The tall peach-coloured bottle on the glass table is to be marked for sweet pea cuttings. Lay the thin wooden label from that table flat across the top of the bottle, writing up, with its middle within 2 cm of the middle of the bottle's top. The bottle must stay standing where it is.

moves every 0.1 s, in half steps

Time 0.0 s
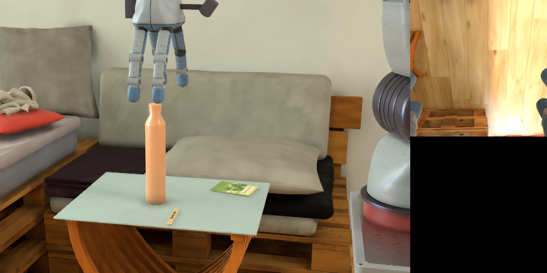C515 R491542487500600500482500402126t518426647i518574647m482574647r482426647e579449505

hold
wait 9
B502500494
B506500480
B511500461
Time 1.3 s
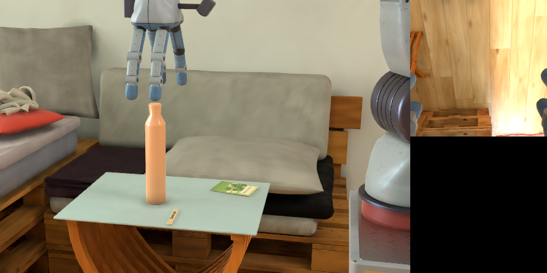C515 R489542494499600500479500402126t518426647i518574647m482574647r482426647e578449507

B516500446
B518501439
B517502442
B514502452
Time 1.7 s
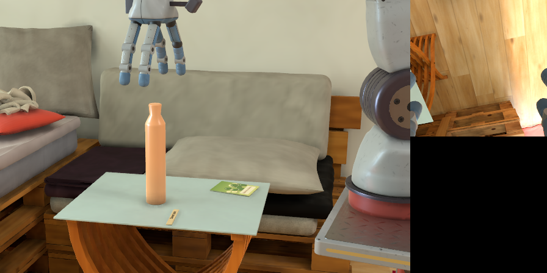C515 R485542526500600500463500407126t518426647i518574647m482574647r482426647e575449524

B509502469
B503501487
hold
hold
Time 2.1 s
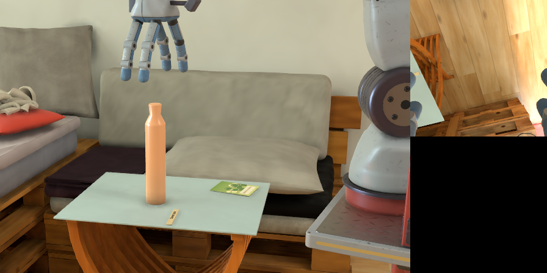C515 R484542534500600500459500409126t518426647i518574647m482574647r482426647e574449530

hold
hold
R503510510500506500500t500501500
R507524521500512498500t500504500i500496500m500496500r500504500
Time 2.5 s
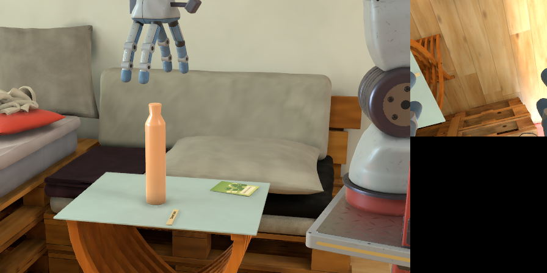C515 R485543535500600500457500410126t518427647i518574647m482574647r482426647e574449530

R512540537500518498500t500507500i500493500m500493500r500507500
R513550549500524500500t500509500i500490500m500490500r500510500
R516562564500526500500t500510500i500490500m500490500r500510500
R517572572500526500500t500508500i500490500m500490500r500510500
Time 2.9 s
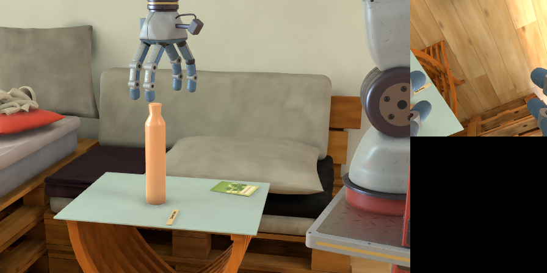C515 R488554546501600500443500418107t518439647i518561647m482561647r482439647e572450533

R515578577500526500500t500507500i500489500m500489500r500511500
R513578577502526500500t500505500i500489500m500489500r500511500
R511580577502526500500t500506500i500489500m500489500r500511500
R511578577502524502500t500506500i500489498m500489498r500511498
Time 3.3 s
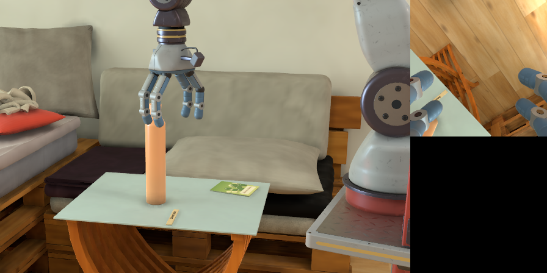C515 R490571562501600499428500430086t518446647i518548647m482548647r482452647e564452539

R509578577502524502500t500507500i500489493m500489493r500511493
R507578576502526500500t500508500i500489489m500489489r500511489
R505580576500526500500t500509496i500490486m500490486r500510486
R505580576500526500500t500509493i500491490m500491490r500509490
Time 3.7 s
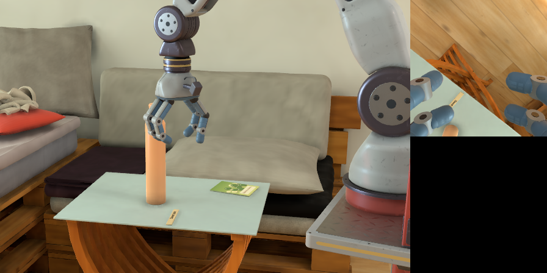C515 R492588578500600499417500445060t518457645i518533634m482533634r482467634e554458549

R505582576502526500500t500509490i500490495m500490495r500509495
R503582574502524500500t500509488i500490499m500490499r500510499
R501582575502524502500t500509490i500494499m500494499r500506499
R499582573502526502500t500509494i500496499m500496499r500504499
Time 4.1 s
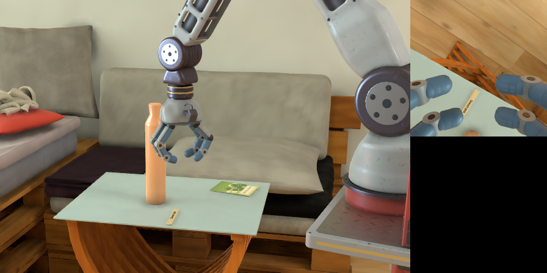C515 R492605594500600500408500461038t518469631i518523631m482523631r482476631e543467562

R496582571502526500500t500507499
R494584572500526500500t500506500i500499500m500499500r500501500
R494584572500526500500t500505500
R494586570502526500500
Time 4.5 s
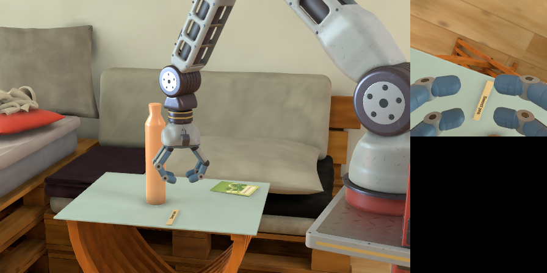C515 R491623609501600499402501479029t518477631i518522630m482522630r482478630e534480576

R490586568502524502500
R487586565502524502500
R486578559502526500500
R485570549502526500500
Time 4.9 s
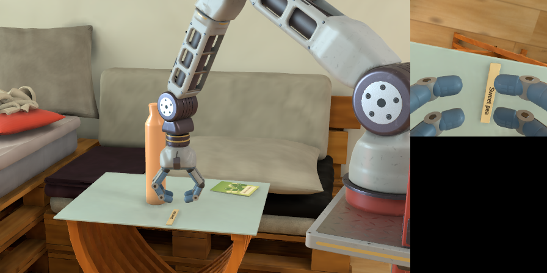C515 R488640622501600500400501497029t518478631i518522630m482522630r482478630e528496588

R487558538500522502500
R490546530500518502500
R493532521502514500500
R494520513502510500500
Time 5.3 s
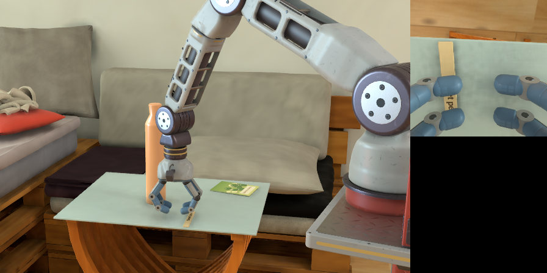C515 R486649628501600500400501509029t518478631i518522630m482522630r482478630e525507593

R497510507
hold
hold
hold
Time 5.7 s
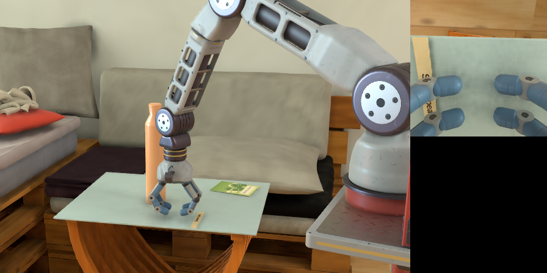C515 R486650628500600500401500511029t518478631i518522630m482522630r482478630e525508594

R511498492
R524494482498502500500
R541488474498504500500
R550486466500504500500
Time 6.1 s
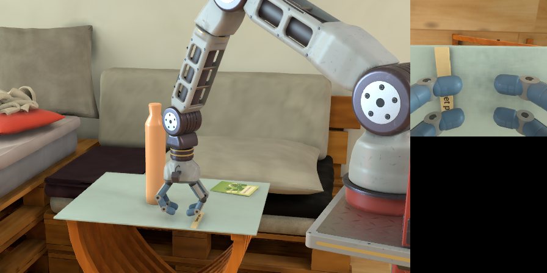C515 R492648624500600500401500513029t518478631i518522630m482522630r482478630e527505593

R548492467500504500500
R541502474500504500500
R528508482
R517510489
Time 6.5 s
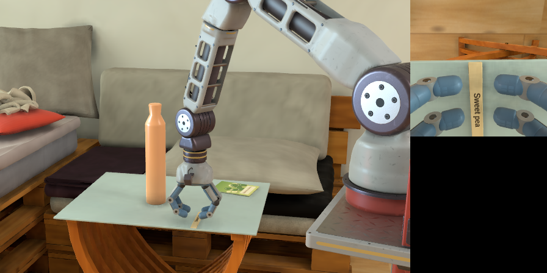C515 R499648619500600500401500515029t518478631i518522630m482522630r482478630e529500592

R507508495
hold
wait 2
R501502504
R501502508
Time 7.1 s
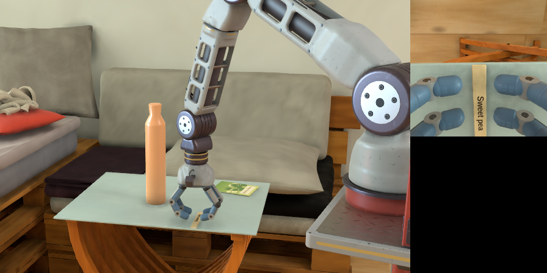C515 R500649619500600500401500514029t518478631i518522630m482522630r482478630e529501593

R501504510
R501504510
R501504510500502500500
R501502510
